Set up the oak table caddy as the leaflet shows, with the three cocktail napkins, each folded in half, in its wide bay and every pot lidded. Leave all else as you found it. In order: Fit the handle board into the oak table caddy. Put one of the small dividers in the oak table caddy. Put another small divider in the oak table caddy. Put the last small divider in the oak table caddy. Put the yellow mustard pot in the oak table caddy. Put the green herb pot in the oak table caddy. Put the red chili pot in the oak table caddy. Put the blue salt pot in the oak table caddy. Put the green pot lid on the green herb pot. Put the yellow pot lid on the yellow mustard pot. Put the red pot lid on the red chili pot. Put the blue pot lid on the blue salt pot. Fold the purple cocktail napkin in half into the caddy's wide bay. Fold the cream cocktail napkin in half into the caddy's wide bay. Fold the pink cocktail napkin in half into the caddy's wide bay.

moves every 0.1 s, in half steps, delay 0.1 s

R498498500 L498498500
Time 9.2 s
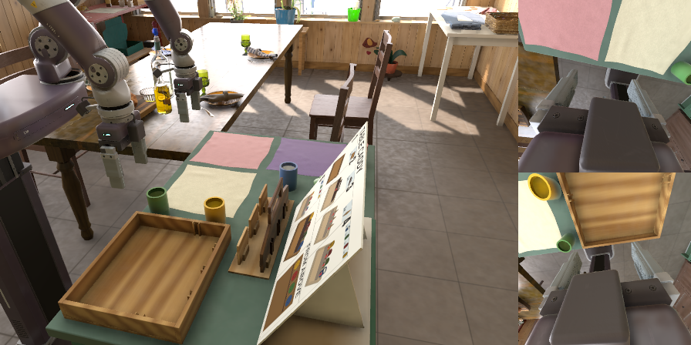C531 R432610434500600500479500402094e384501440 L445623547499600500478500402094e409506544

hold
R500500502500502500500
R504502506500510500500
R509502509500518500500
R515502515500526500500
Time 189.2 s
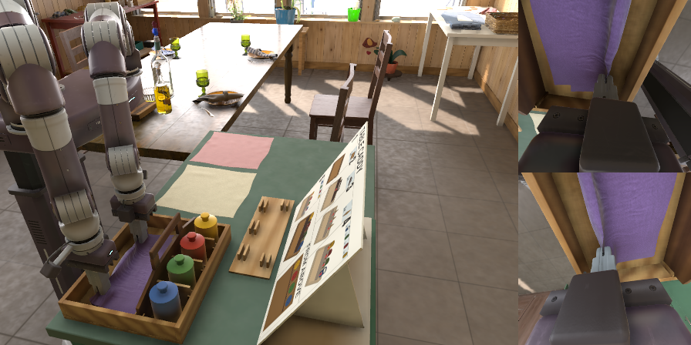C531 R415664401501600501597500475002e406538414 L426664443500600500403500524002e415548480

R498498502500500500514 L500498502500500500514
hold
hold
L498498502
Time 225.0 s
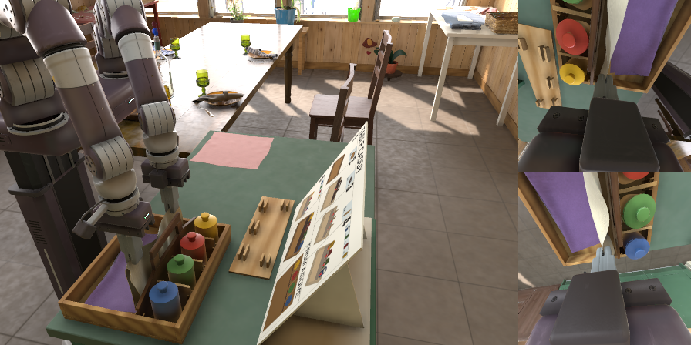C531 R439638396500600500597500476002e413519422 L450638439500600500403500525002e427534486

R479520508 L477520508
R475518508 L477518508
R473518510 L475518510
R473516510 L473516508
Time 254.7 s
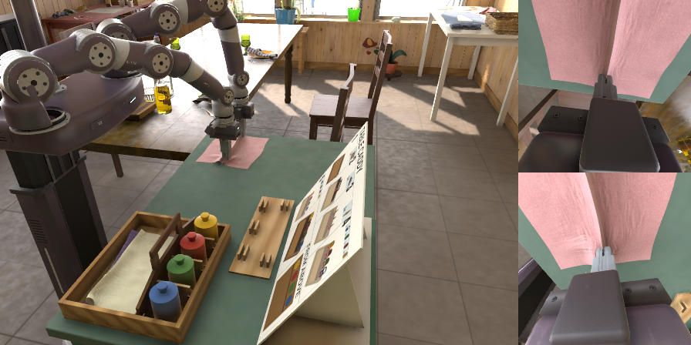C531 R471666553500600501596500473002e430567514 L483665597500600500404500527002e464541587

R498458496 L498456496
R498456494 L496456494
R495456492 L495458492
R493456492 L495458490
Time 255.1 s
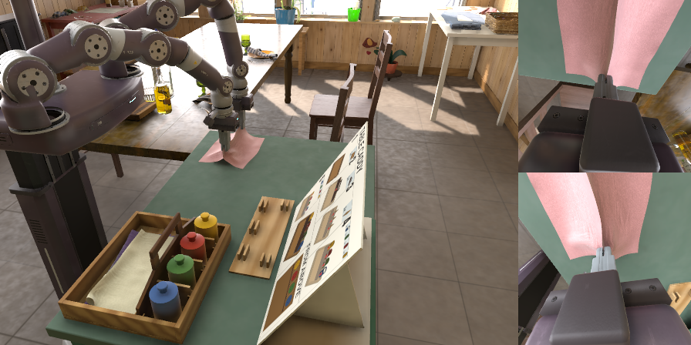C531 R471658553500600501596500473002e430559514 L483657596500600500404500527002e462533586

R493458492 L493458490
R493458490 L493460488
R493460488 L493460486
R493460485 L491462483
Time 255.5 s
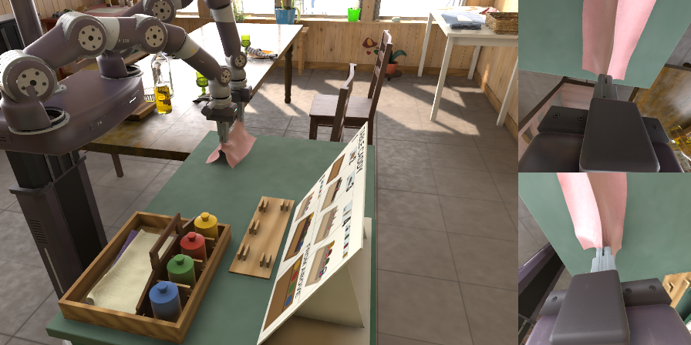C531 R470649552500600501596500473002e429550512 L482648594500600500404500527002e459525583

R490464479 L488464479
R488466477 L488468475
R486470473 L486470471
R486470469 L486470471
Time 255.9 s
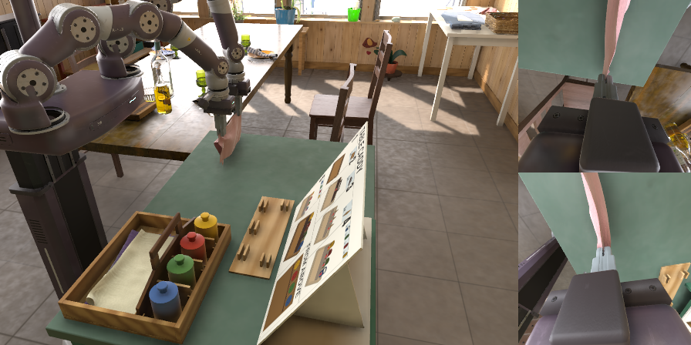C531 R469641548500600501596500473002e428541510 L480641590500600500404500527002e456518580

R486470469 L486470471
R484472469 L486472469
R483474467 L485476467
R485476465 L485478467
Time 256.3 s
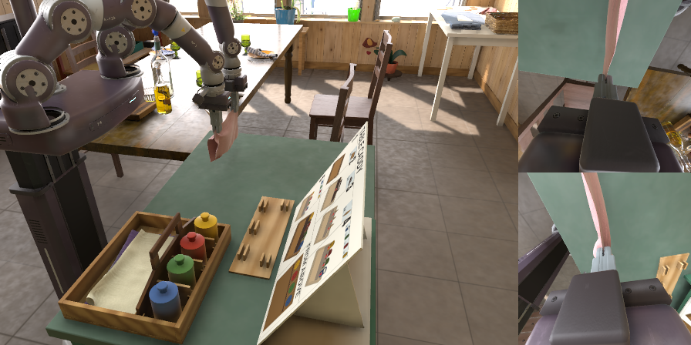C531 R466636542500600501596500473002e426533506 L478635584500600500404500527002e454513575

R485480465 L485480465
R485482463 L485482461
R485484461 L485484461
R485484461 L485484461
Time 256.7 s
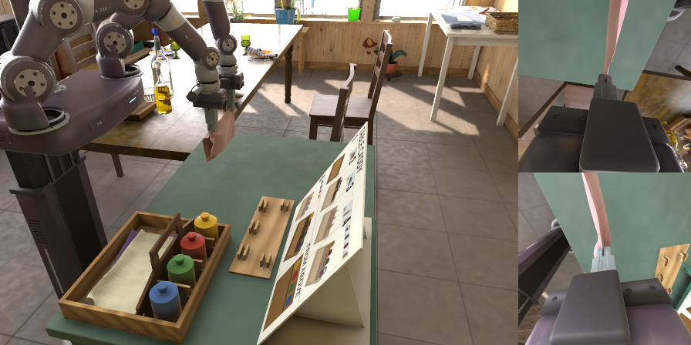C531 R464631535500600501596500473002e424526502 L475631577500600500404500527002e451508570

R485484461 L485484463498498500500
R485486461 L485486463
R487488465498498500500 L487488463
R487488467 L487488467
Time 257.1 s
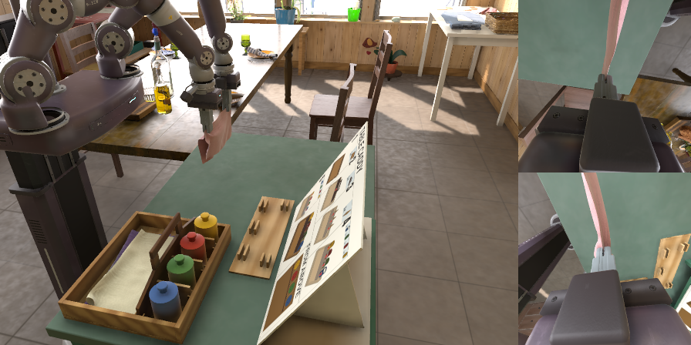C531 R461628527500600501596500473002e422520497 L472628570500600500403500526002e450505565

R490490475 L490490475
R493494483 L493492483
R495496490 L495494490
R496496494 L498496494
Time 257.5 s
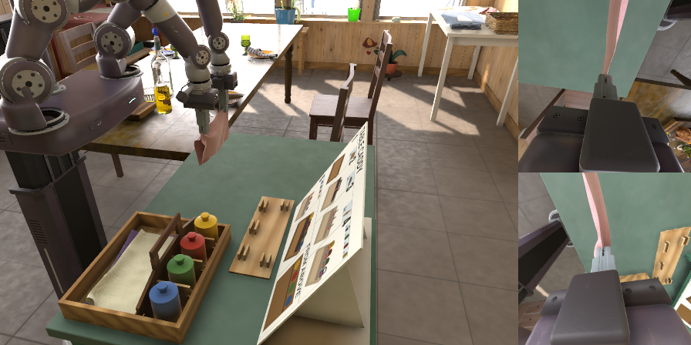C531 R459627522500600500597500474002e421517494 L471627564500600500403500526002e448503561

hold
R498498498
hold
hold
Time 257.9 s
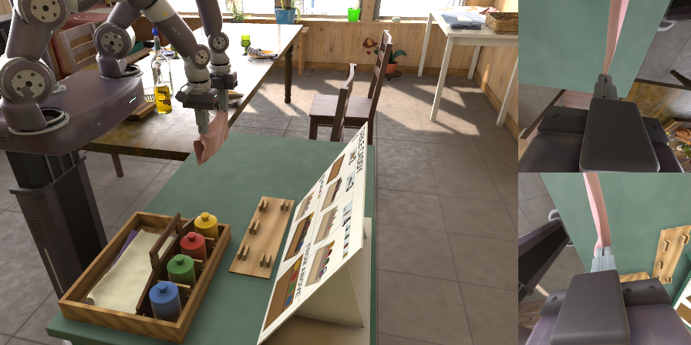C531 R459626521500600500597500474002e421517494 L471626564500600500403500526002e448503560

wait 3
R496498496 L496498496
R496498494 L496498494
R495498484 L493498485
R492498475 L490496475
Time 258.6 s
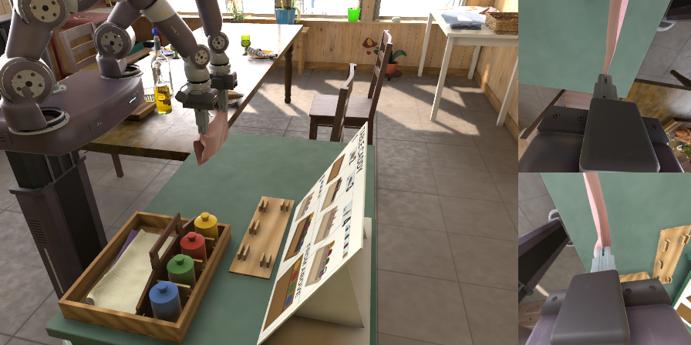C531 R459626521500600500597500474002e421517494 L471626563500600500403500526002e448503560

R487496459 L487494459
R482494445 L484494445
R481492433 L481494433
R479494429 L478492427
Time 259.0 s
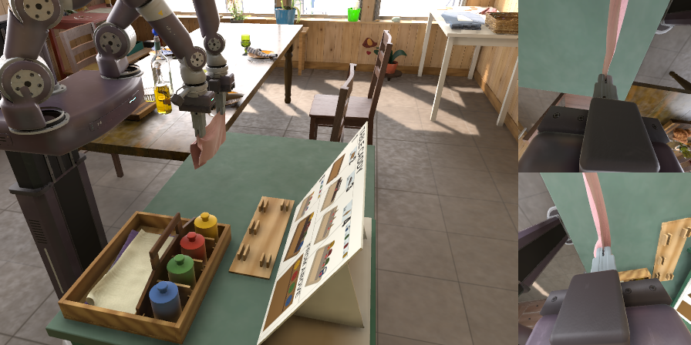C531 R457626513500600500597500474002e420514489 L469626556500600500403500526002e447502555

R478494427 L478492425
R478494427 L480492425
R480492427 L478492425
R478494425 L478492423
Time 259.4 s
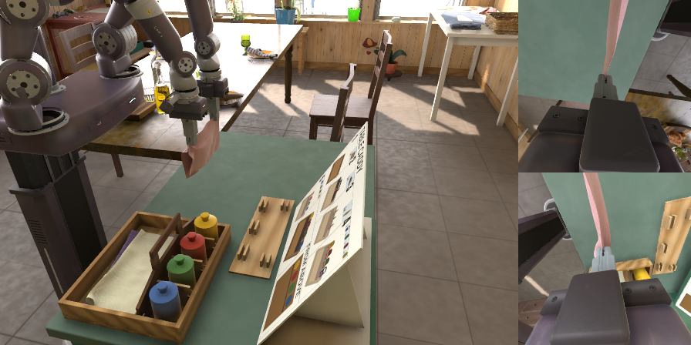C531 R453625498500600501597500474002e417510481 L465625541500600501403500526002e444500544

R478494425 L476494424
R478494425 L478494423
R478494425 L478494425
R480496427 L478494427
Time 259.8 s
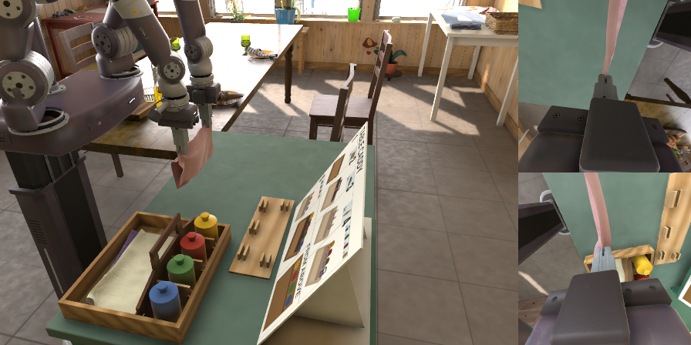C531 R449624481500600501597500474002e414505470 L460623523500600501403500526002e439500531

R481498429 L480496427
R480498427 L480498425498498500500
R480498427 L478498425
R480498427498498500500 L478498427
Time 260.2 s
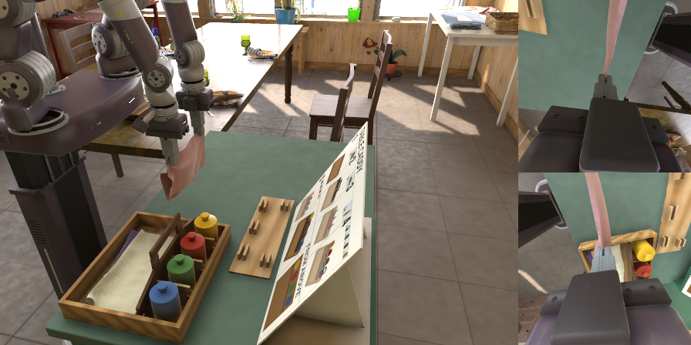C531 R445623467500600501597500474002e412504464 L457623510501600501403500525002e436500524

R480498427 L478498427
R480500427 L480500427
R480500427 L480500425
R480498427 L480498425
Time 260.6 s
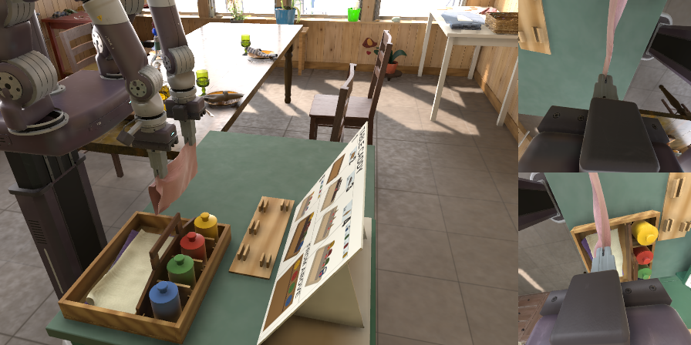C531 R441623450500600501597500475002e410503454 L452623493501600501403501525002e431503513

R482498427 L480498427
R483498429 L481498429
R484500427 L483500429498500502500
R484500427 L484500427
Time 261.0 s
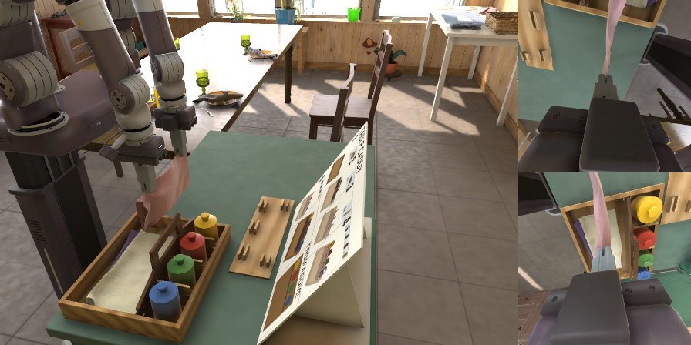C531 R438623437500600501597500475002e408503447 L449623479501600501403501525002e428505507

R486500425 L484500427
R486498425 L484500427
R484500427 L485500429
R487500429 L485500431
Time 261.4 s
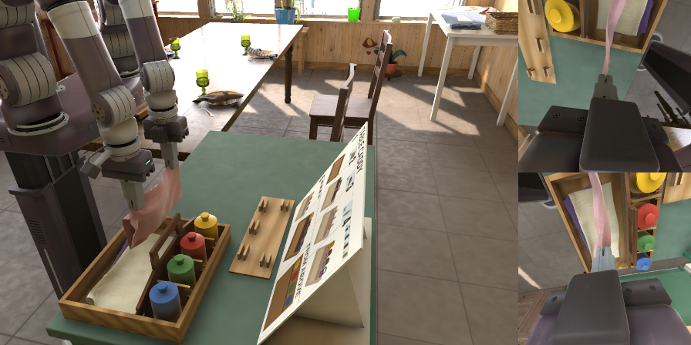C531 R435624421500600501597500475002e407505439 L446623463500600501403500525002e425511500

R489500429 L487500431
R491502431 L491502432
R495506434 L495506436
R498508442 L498510444
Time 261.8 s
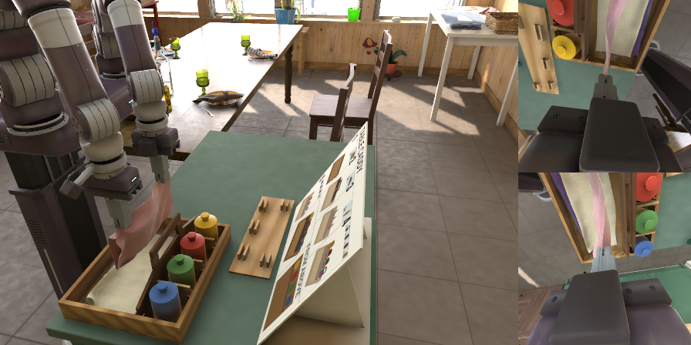C531 R432625406500600501597500475002e406507430 L444624448500600501403500525002e422518493

R501508456 L501508458
R502506472 L502506474
R503504486 L501504488
R502500494 L500502496
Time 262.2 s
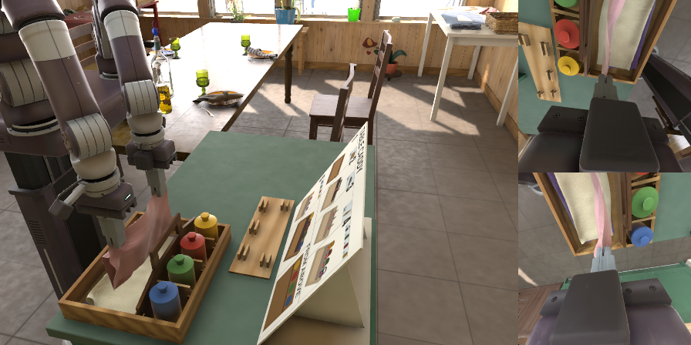C531 R433627396500600501597500475002e407510424 L444626438500600501403500525002e422525488

hold
hold
hold
hold
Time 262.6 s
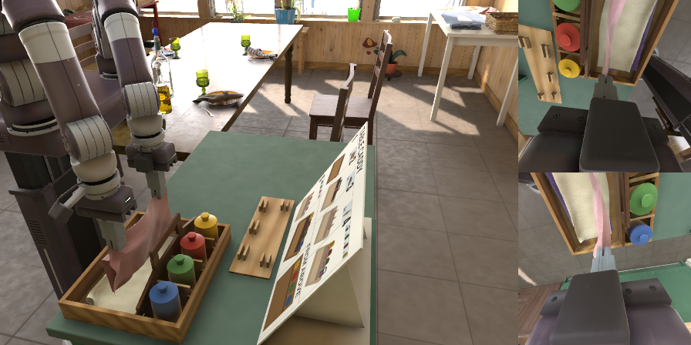C531 R433627395500600500597500475002e407511424 L444627437500600501403500525002e422526487

hold
R500498506 L498498506
R501498508
R498498506 L500498506
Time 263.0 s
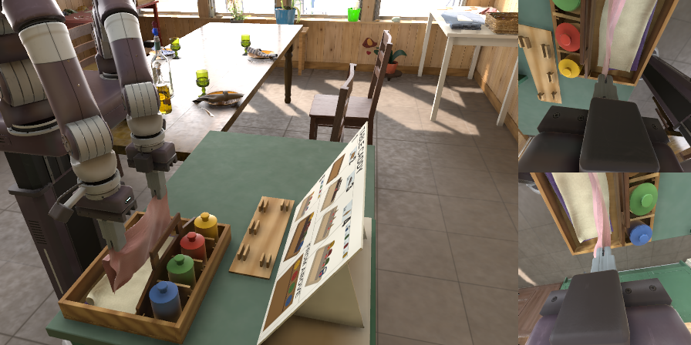C531 R433627395500600500597500475002e407511424 L444627438500600501403500525002e422525487

hold
hold
hold
hold
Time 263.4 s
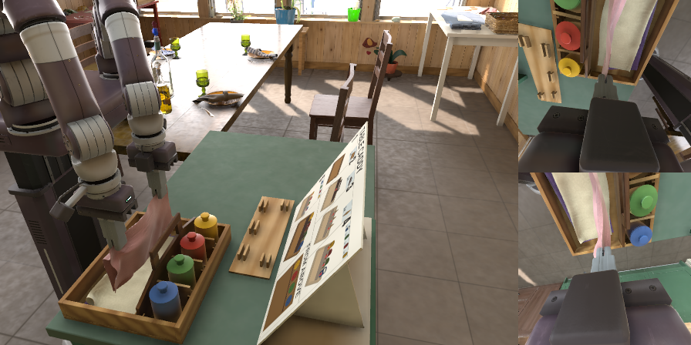C531 R433627395500600500597500475002e407511424 L444627438500600501403500525002e423525488

hold
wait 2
R500498502 L498500502
R502500502 L500502500
R508506499 L508506499
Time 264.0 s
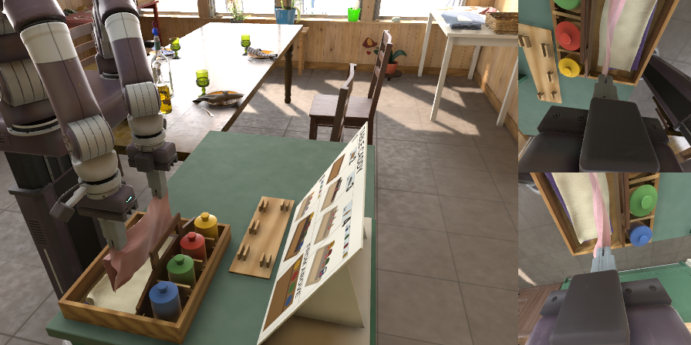C531 R433627395500600500597500475002e407511424 L444627438500600501403500525002e423525488

R514510499 L514510499498500500500
R520514498 L520514496
R522516498 L520518496
R520518496 L520520496
